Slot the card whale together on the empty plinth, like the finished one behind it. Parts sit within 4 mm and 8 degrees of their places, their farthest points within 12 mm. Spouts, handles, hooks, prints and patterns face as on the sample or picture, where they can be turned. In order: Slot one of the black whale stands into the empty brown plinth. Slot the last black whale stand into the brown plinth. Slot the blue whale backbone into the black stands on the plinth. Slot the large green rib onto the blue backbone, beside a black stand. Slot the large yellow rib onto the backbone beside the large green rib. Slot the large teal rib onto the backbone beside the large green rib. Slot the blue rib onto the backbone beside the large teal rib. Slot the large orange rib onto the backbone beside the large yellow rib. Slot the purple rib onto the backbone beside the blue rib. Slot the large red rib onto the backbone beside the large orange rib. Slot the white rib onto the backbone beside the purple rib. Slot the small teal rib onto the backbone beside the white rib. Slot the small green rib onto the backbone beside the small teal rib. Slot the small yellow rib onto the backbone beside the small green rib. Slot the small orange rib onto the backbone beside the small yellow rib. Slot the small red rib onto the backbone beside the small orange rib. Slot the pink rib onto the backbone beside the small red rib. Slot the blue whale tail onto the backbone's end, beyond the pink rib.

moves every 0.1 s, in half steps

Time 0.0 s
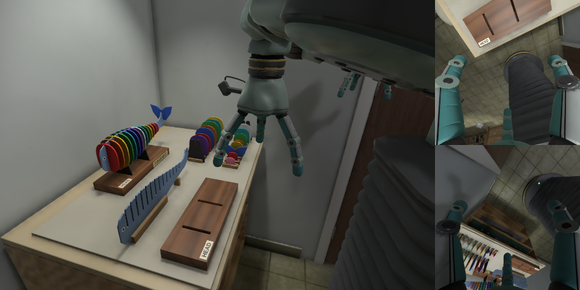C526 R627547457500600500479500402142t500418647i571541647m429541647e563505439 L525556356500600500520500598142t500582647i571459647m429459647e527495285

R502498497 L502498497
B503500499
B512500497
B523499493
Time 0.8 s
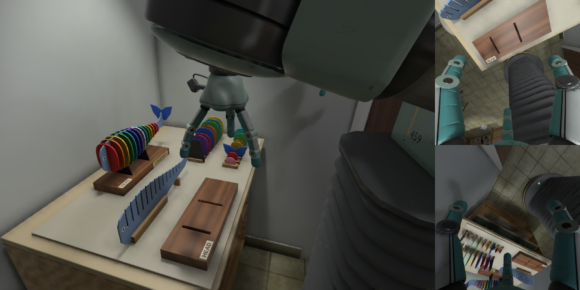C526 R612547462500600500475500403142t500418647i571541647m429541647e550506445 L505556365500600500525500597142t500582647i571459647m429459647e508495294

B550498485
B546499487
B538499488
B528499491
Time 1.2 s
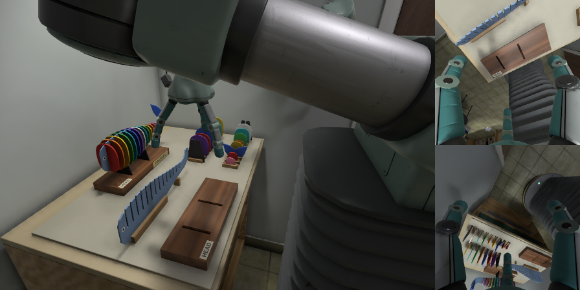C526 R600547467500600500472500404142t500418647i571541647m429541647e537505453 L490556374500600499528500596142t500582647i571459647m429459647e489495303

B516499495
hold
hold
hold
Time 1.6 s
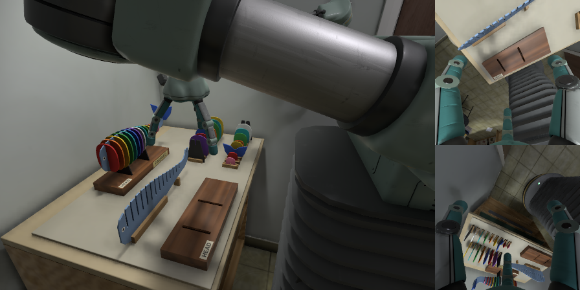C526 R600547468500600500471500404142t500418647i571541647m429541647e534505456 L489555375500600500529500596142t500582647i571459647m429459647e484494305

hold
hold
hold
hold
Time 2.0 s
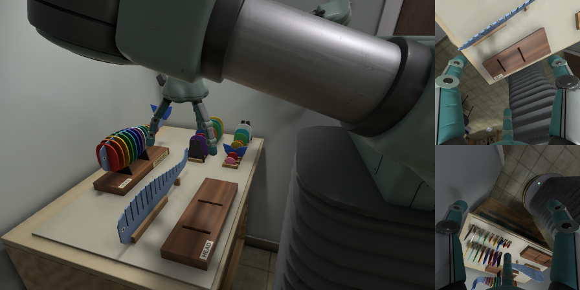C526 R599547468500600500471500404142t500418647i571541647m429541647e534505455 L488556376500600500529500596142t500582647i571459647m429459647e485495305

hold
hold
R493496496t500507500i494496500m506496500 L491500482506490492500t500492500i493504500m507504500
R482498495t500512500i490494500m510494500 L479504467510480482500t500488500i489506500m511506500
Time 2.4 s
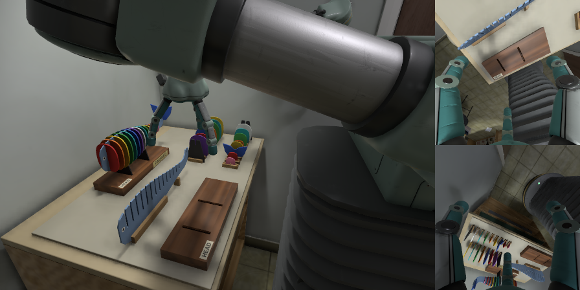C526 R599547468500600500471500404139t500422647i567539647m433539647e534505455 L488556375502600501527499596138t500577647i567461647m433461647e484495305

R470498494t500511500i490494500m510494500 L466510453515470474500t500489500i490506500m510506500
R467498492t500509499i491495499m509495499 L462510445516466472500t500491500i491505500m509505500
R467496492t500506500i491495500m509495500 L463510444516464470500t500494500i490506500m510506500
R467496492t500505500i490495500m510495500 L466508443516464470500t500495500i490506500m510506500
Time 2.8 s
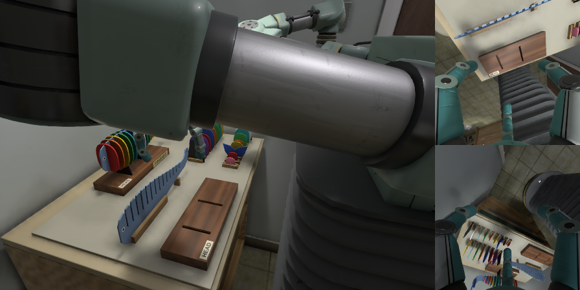C526 R593547467500600500471500404112t500434647i555532647m445532647e530506451 L482558367517598511507488599111t500566647i554469647m446469647e482502292

R466498494t500506500i490494500m510494500 L465508445516464470500t500495500i491506500m509505500
R463498494t500507500i490494500m510494500 L465510445517464471500t500493500i490506500m510506500
R461498493t500508500i490494500m510494500 L463510444517464471500t500492500i490506500m510506500
R460498492t500508500i490494500m510494500 L464510442517464471500t500492500i490505500m510506500
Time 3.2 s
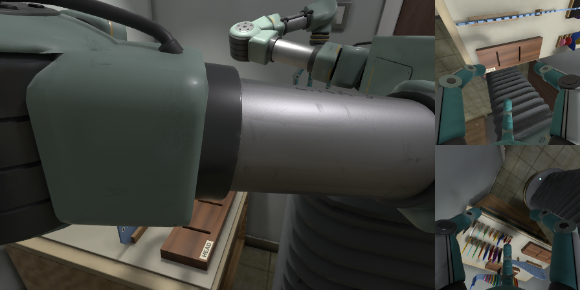C526 R587547467500600500471500404088t500443647i543525647m457525647e526508445 L476559359529593524485480597088t500557647i543476647m457475647e481510279

R460498492t500508500i490494500m510494500 L464510442517464471500t500492500i490506500m510506500
R460498492t500508500i490494500m510494500 L466510443517464471500t500491500i489506500m510506500
R461496493t500508500i489494500m511494500 L465510445517464468500t500491500i489506500m511506500
R460498495t500511500i489494500m511494500 L466510446517464468500t500489500i489506500m511506500
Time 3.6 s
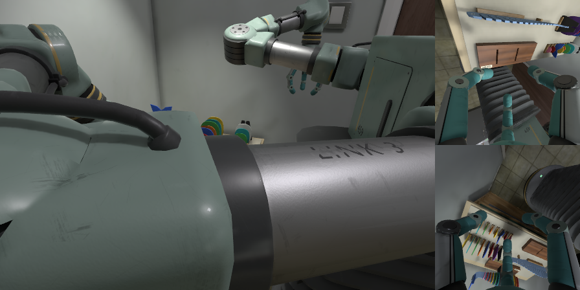C526 R580547466500600500471500404063t500453647i531518647m469518647e522509438 L471561351538584539462475589062t500547647i531482647m469482647e483518268

R460498495t500512500i489494500m511494500 L466510446516464470500t500488500i489506500m511506500
R462498496t500512500i489494500m511494500 L466510446517464471500t500488500i489507500m511507500
R463498494t500512500i495497500m505497500 L466512446517466471500t500487500i495503500m505503500
R463498494t500513500i495497500m505497500 L466512446517466471500t500487499i494503499m506503499
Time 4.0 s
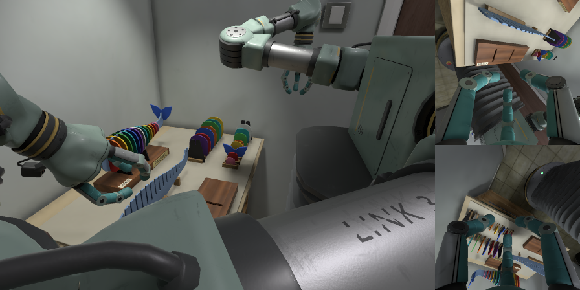C526 R574547465500600500471500404039t500466647i521512647m479512647e518511432 L466563344542574553443476579037t500533647i520488647m479488647e486525258

R461498493t500513500i496498500m504498500 L466514446517464471500t500487499
R460498495t500504498i493496497m507496497e482520459 L465516448517464471500t500491496i485508493m515508493
R460498495t500516493i477487487m523487487e484524463 L467520449516464470500t500498500i499501500m501501500
R462498496t500505499i495497498m506497498e486520464 L468522452516464470500t500494498i493504497m507504497
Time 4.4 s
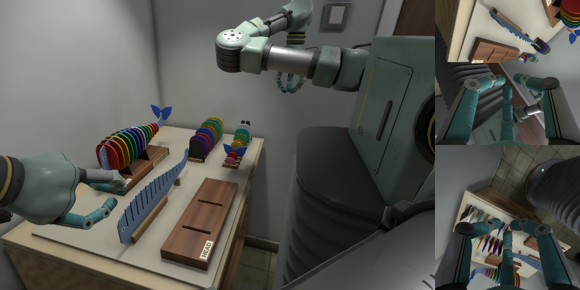C526 R567547464500600500471500404006t500483643i507504641m493504641e516513426 L459566335541560569424481562018t500521645i512493644m487492644e490532251

R462498496t500516494i484491491m516491491 L468526454516464470500t500482492i481511487m519511487
R462498496t500495504i511507506m489507506 L468528459517464471500t500500501i503499501m498499501
R462498496 L468534462517464471500t500505504i510495505m491495505
R462498496t500492504 L469540464517466471500
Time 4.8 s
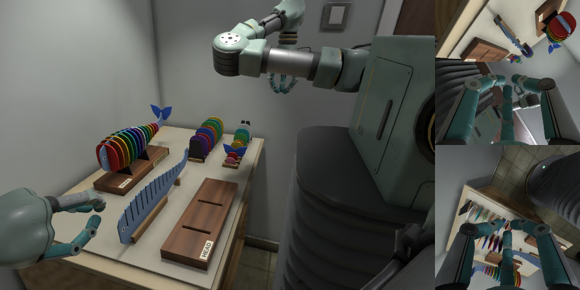C526 R560547463500600500471500404018t500481646i514508646m486508646e514515421 L453570328535546582411490544016t500518646i514493645m487493645e494538246

R463498497i505503502 L470548473516468472500t500503502
R463500497 L472556484513472477500i502498501
R471500497e492502466 L476570500508480484500
R475500498 L482580517
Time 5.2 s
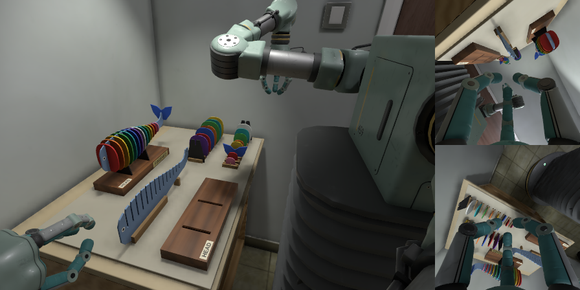C526 R554547463500600500471500404023t500480646i517510647m483510647e513516416 L448580326528536589405500530022t500520647i517490647m484491647e496546245

R479498498 L488578525
R483498500 L494564527
R490498500 L498538521
hold
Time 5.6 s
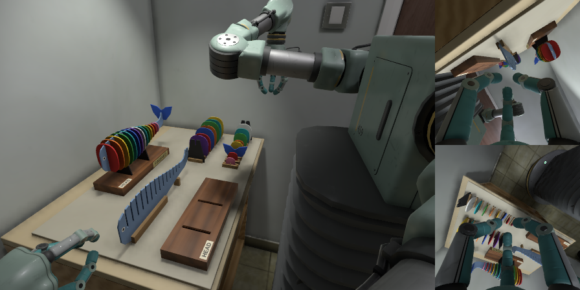C526 R551547463500600500471500404023t500480646i517510647m483510647e512515413 L446590330527536589404500529022t500520647i517490647m484491647e495552251

hold
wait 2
L502498501
hold
hold
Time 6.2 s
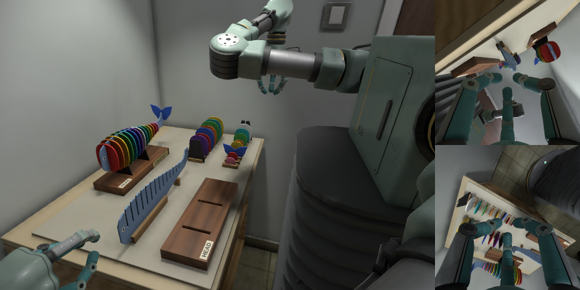C526 R551547462500600500471500404023t500480646i517510647m483510647e512515413 L446590330527536589404500529022t500520647i517490647m484491647e494552252

L504496501
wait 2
R504498501
R505496503
hold
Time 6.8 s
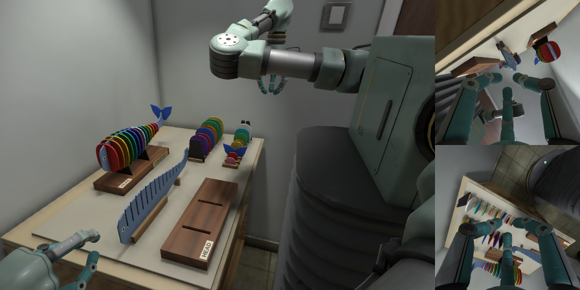C526 R551547463500600500471500404023t500480646i517510647m483510647e512515413 L446590330527536589404500529022t500520647i517490647m484491647e494552252

hold
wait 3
R504498501501500498500
R507498504
R510496507503502495500
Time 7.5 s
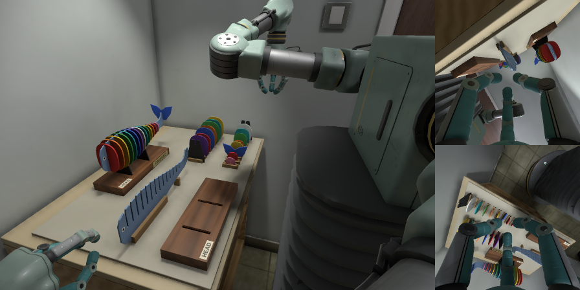C526 R552547463500600501471501404023t500480646i517510647m483510647e512515413 L446590330527536589404500529022t500520647i517490647m484491647e494552252

R512494511504502493500
R515492513506502492500
R520490516507502490500
R524488518509504490500
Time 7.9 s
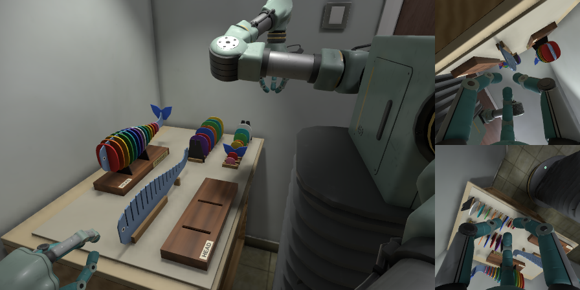C526 R554546465505600503470504405023t500480646i517510647m483510647e512517414 L446590330527536589404500529022t500520647i517490647m484491647e494552252

R527486521512504486500
R529484522514504483500
R532480524513504480500
R533476527516506477500
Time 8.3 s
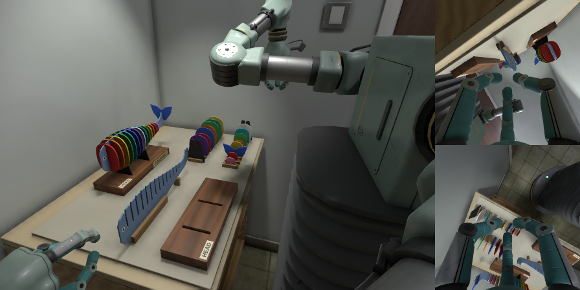C526 R558544468514599510469514406023t500480646i517510647m483510647e513521417 L446590330527536589404500529022t500520647i517490647m484491647e494552252

R536474529517506475500
R536470529519506472500
R539466529520506470500
R537460527521506469500
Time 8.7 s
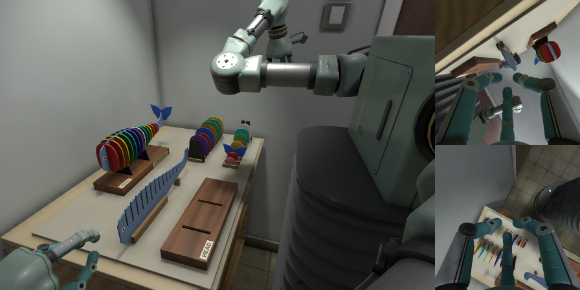C526 R564539473528594519469527409023t500480646i517510647m483510647e514528421 L446590330527536589404500529022t500520647i517490647m484491647e494552252

R538454526523504465500
R535450523526504462500
R531446521528504459500e522570532
R525440520529506457500
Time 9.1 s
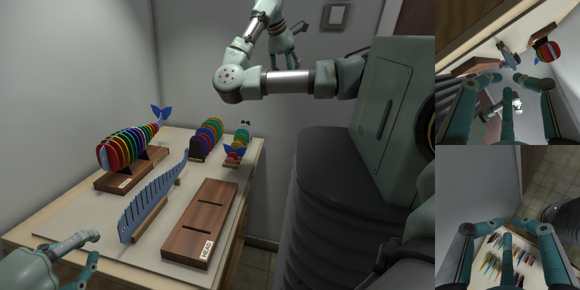C526 R570531477547583530474545415023t500480646i517510647m483510647e516536425 L446590330527536589404500529022t500520647i517490647m484491647e494552252

R520436516530506452500
R514432512531504451500
R507430507533502447500
R496428502534502446500e541578535
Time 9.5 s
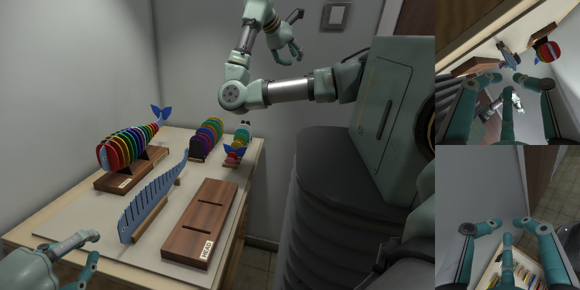C526 R573520479568562541487564425023t500480646i517510647m483510647e521547430 L446590330527536589404500529022t500520647i517490647m484491647e494552252

R485428497535502441500
R473428489537500438500
R459432482536500435500
R445438475539498432500
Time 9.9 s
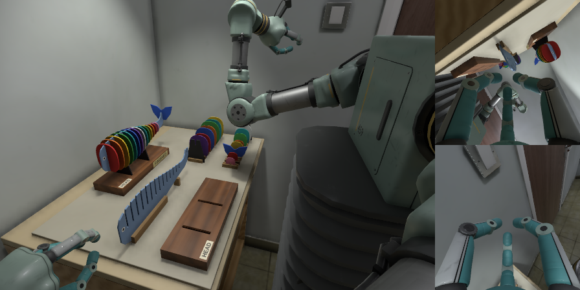C526 R569508478583527549511578439023t500480646i517510647m483510647e528560436 L446590330527536589404500529022t500520647i517490647m484491647e494552252

R430448467540496430500e566578530
R416460460542492427500e574578533
R402474456543490425500e582576536
R389490454547488423500e586570537
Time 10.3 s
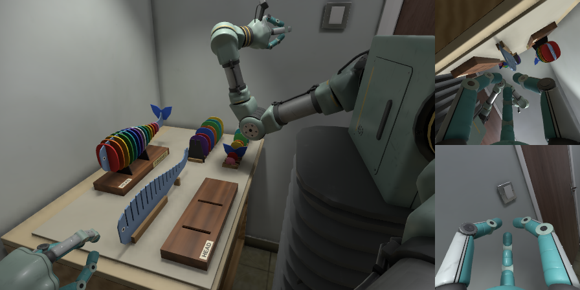C526 R556499472583481553545579458023t500480646i517510647m483510647e540572441 L446590330527536589404500529022t500520647i517490647m484491647e494552252

R375510464553482425500e596558548
R366530487561474428500
R370548521564464437500
R386562558560456447500
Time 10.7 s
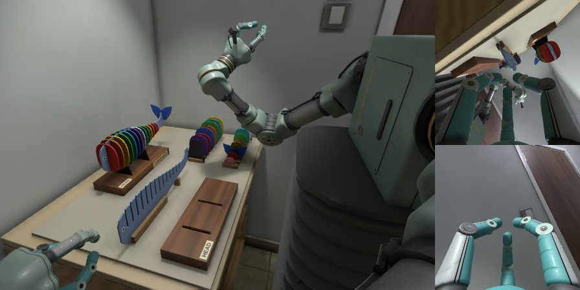C526 R535501469559435548577562489023t500480646i517510647m483510647e556580450 L446590330527536589404500529022t500520647i517490647m484491647e494552252

R397578588549450449500
R396592596526452443500
R379604573497466433500e549474550
R352610526469486421500e501486513
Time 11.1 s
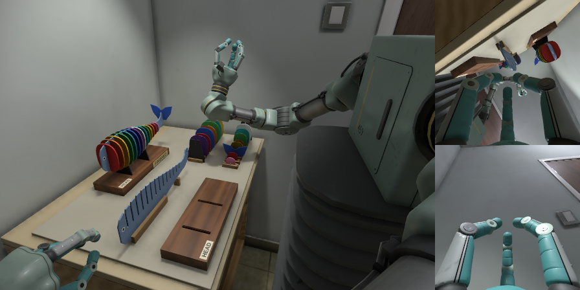C526 R516514482523413544591535521023t500480646i517510647m483510647e571576464 L446590330527536589404500529022t500520647i517490647m484491647e494552252

R327610467455502409500e458494484
R310612417457510396500e433500464
R307614379468510387500e421498456
R316612354485508379500e420490458
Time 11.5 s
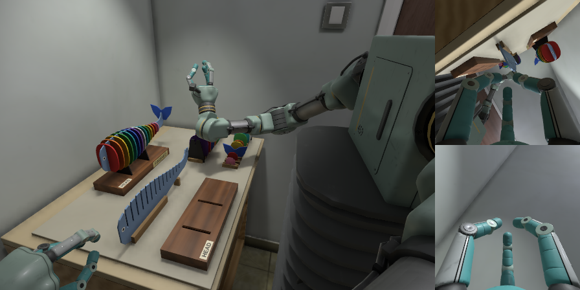C526 R486534475481425563598488515023t500480646i517510647m483510647e564576460 L446590330527536589404500529022t500520647i517490647m484491647e494552252

R337592349508502377500e429472476
R370554367536498382500e452442511
R413508407564494394500e485404558
R458472455583492406500e521374594
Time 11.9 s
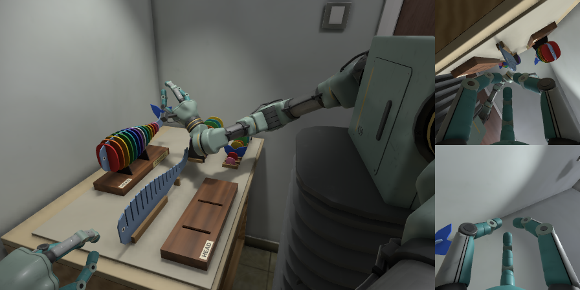C526 R463546456443443559575435511023t500480646i517510647m483510647e556569460 L446590330527536589404500529022t500520647i517490647m484491647e494552252

R498462496588490417500e555356612
R528472519586492423500e582352611
R548490530578488427500e602366595
R549506524560480437500e601388573
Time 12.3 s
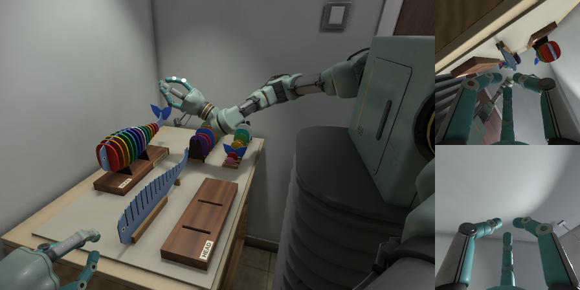C526 R460543454416456531538411476023t500480646i517510647m483510647e567547477 L446590330527536589404500529022t500520647i517490647m484491647e495552252

R534512506532468452500e587424549
R511512483504458466500e557458526
R489510466482452476500e533484512
R476508457469448479500e512496503
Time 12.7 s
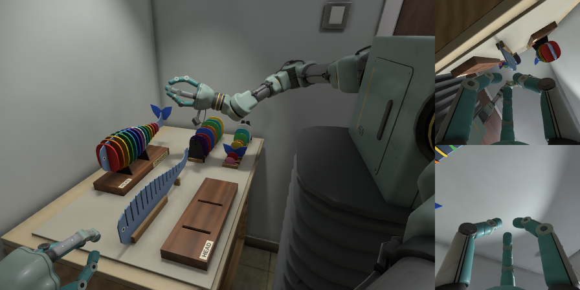C526 R464546453403478507519408466023t500480646i517510647m483510647e579537484 L446590330527536589404500529022t500520647i517490647m484491647e494552252

R474512456460450478500e506502502
R479516459456452473500e498504499
R486522464455456467500e503508499
R491526470455460463500
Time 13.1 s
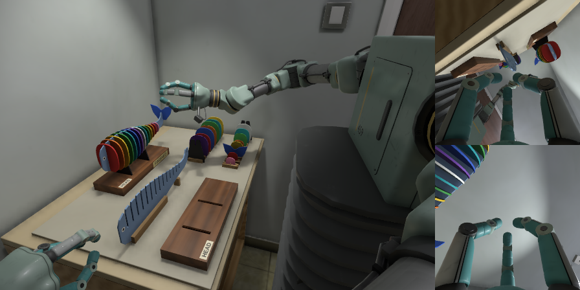C526 R460549446402490484511401493023t500480646i517510647m483510647e581537484 L446591330527536589404500529022t500520647i517490647m484491647e494552252

R496530473458464459500
R502534479458468455500
R507536486459472450500
R514538490460478449500
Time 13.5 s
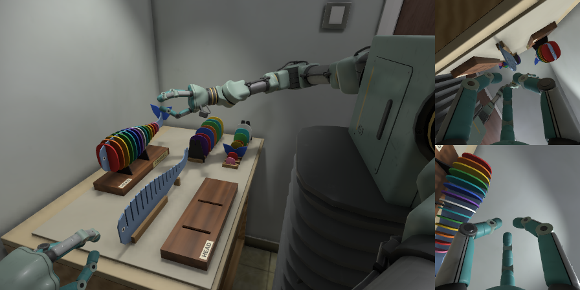C526 R460555442406507466487402517023t500480646i517510647m483510647e581539484 L446590330527536589404500529022t500520647i517490647m484491647e494552252

R519538496460482444500e498506499
R526538501463486444500e498506499
R529538507465490440500e499514497
R534540511468494440500e499512497
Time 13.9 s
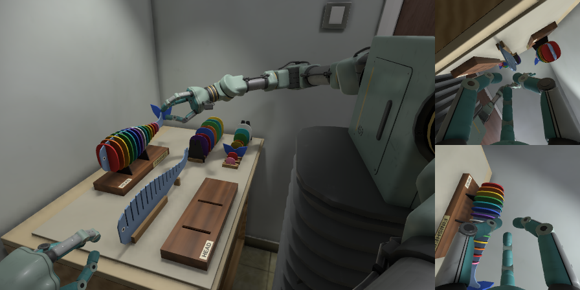C526 R463562442415525454457416534023t500480646i517510647m483510647e582539484 L446590330527536589404500529022t500520647i517490647m484491647e494552252

R538540516470498441500e499512497
R541538521473500440500e498504499
R545536526473504440500e498506499
R549534528475506440500e498504499
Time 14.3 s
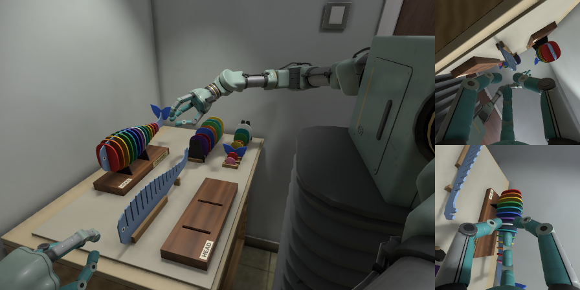C526 R469569445426544448433441546023t500480646i517510647m483510647e583540484 L446590330527536589404500529022t500520647i517490647m484491647e494552252

R549532531479510442500e497508498
R551532532483512443500e497508498
R551528532486512445500e495508497
R549528531491510448500e491506496
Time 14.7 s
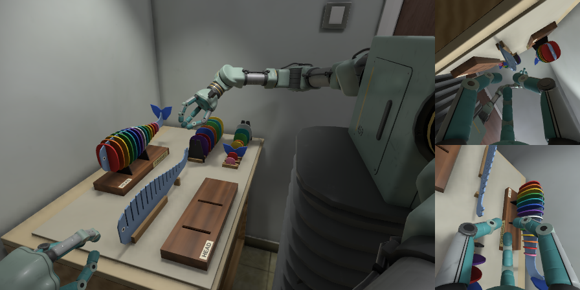C526 R478575450440559446422471555023t500480646i517510647m483510647e584541484 L446590330527536589404500529022t500520647i517490647m484491647e494552252

R548524525498506453500e486504495
R541522518505500457500e477500494
R535520509512492465500e468498493
R525514502519484472500e458496491
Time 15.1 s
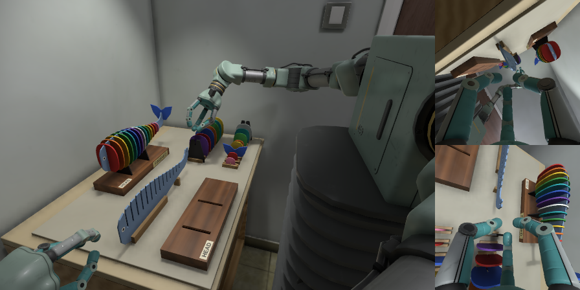C526 R485580453455572447418490556023t500480646i517510647m483510647e582541484 L446590330527536589404500529022t500520647i517490647m484491647e494552252

R518512495525474478500
R511506491531468482500
R505502489533462486500
R501496491537458489500
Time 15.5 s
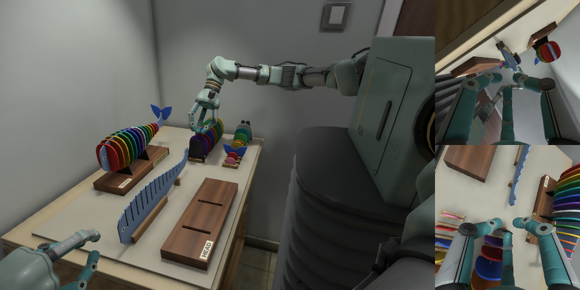C526 R487582453472584453409493541023t500480646i517510647m483510647e575540482 L446590330527536589404500529022t500520647i517490647m484491647e494552252

R499492494537456491500
R497488498536456493500
R494484501536458493500
R495482504533462494500
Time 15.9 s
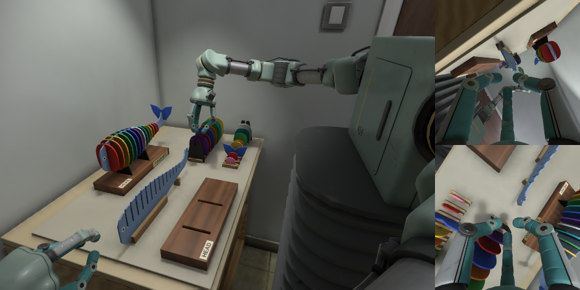C526 R487582453484592464402491520023t500480646i517510647m483510647e566536479 L446590330527536589404500529022t500520647i517490647m484491647e494552252

R494478506533464494500
R493476510531468494500
R493476510528472495500
R493476510525474495500
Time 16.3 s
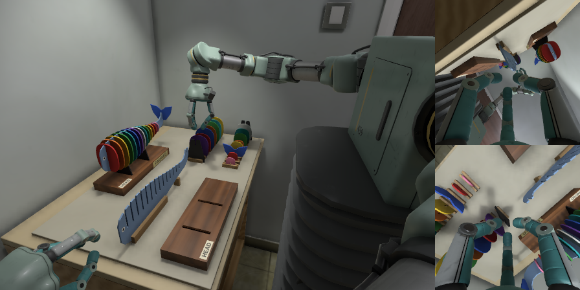C526 R486578455494598481400493496023t500480646i517510647m483510647e559531477 L446590330527536589404500529022t500520647i517490647m484491647e495552252

R495476511524478497500
R495476511522480496500
R496478509519482496500
R496480509517486497500
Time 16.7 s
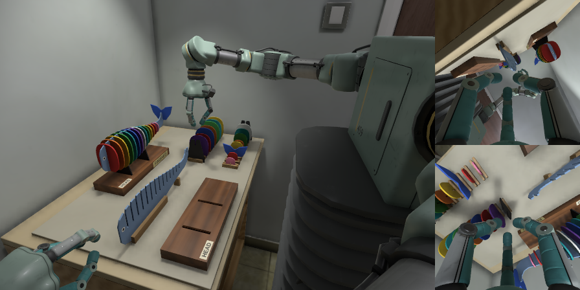C526 R485575457498600493401497484023t500480646i517510647m483510647e555528475 L446590330527536589404500529022t500520647i517490647m484491647e495552252

R497482508514488497500
R498484506510492500500
R499488504506494499500
R502492501503496499500
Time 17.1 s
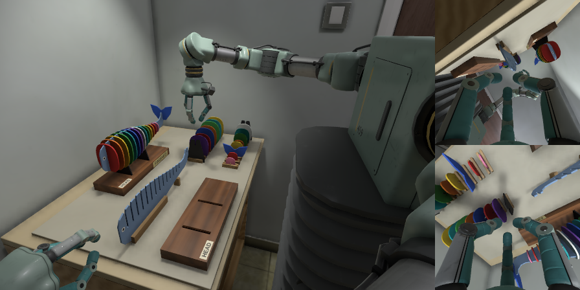C526 R484573458500600499402499478023t500480646i517510647m483510647e553526474 L446590330527536589404500529022t500520647i517490647m484491647e495552252

hold
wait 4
R501496498
hold
hold
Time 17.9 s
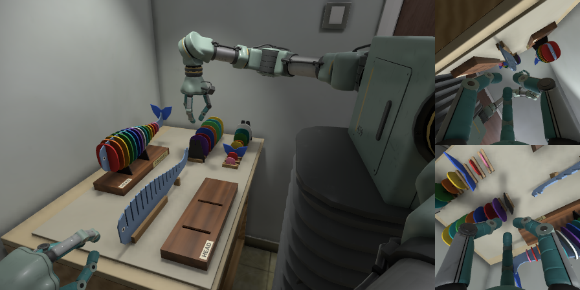C526 R484573458500600500403500477023t500480646i517510647m483510647e553525473 L446590330527536589404500529022t500520647i517490647m484491647e495552252

hold
R502518497
R502538494
R503564492
R502574494502500501500
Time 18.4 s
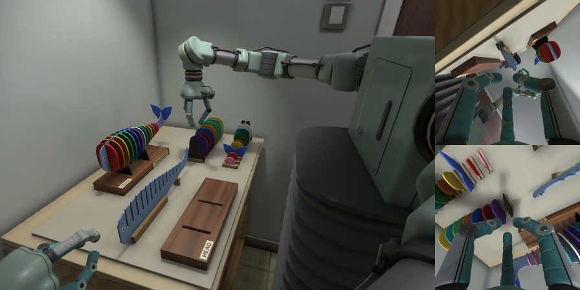C526 R484578457500600500403500477023t500480646i517510647m483510647e553528473 L446590330527536589404500529022t500520647i517490647m484491647e495552252

R502578497
R501574498
R503564499
R503552499
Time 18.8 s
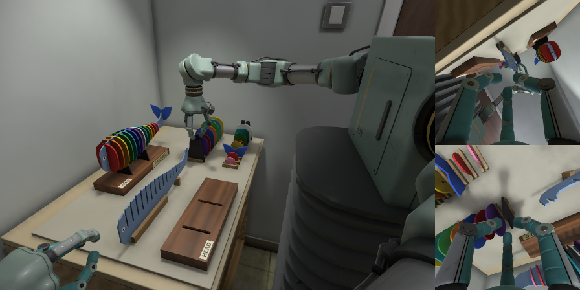C526 R484589457500600500403500477023t500480646i517510647m483510647e553536473 L446590330527536589404500529022t500520647i517490647m484491647e495552252

R503536499
R503520499
R503510499
hold
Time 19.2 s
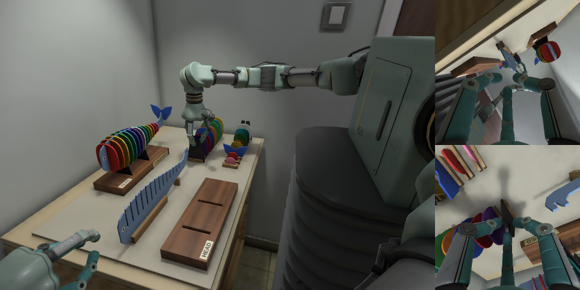C526 R484595457500600500403500477023t500480646i517510647m483510647e554539472 L446590330527536589404500529022t500520647i517490647m484491647e495552252

hold
hold
Rt500504500i496498500m504498500
Ri495497500m505497500
Rt500504500
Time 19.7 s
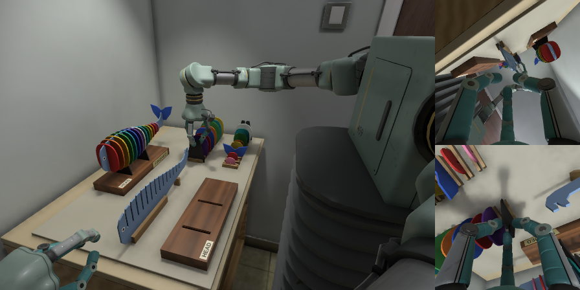C526 R484595457500600500403500477018t500483646i515508647m485509647e554539472 L446590330527536589404500529022t500520647i517490647m484491647e495552252

Rt500504500i495497499m505497499
Rt500504501i495497500m505497500
Rt500504500m505497500
Rt500505500i498499500m504497500
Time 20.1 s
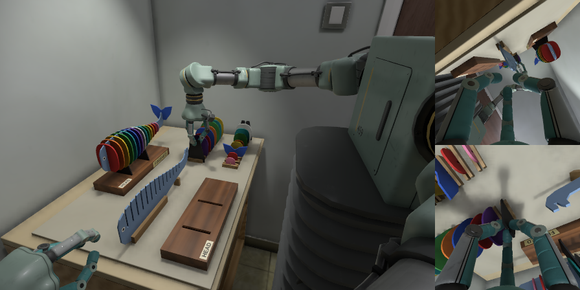C526 R484595457500600500403500477008t500487647i510506647m490506647e554539472 L446590330527536589404500529022t500520647i517490647m484491647e495552252

Rt500506499i500500499m500500499
hold
Rt500502499i498499499m502500499
Rt500510495i484490491m515492492
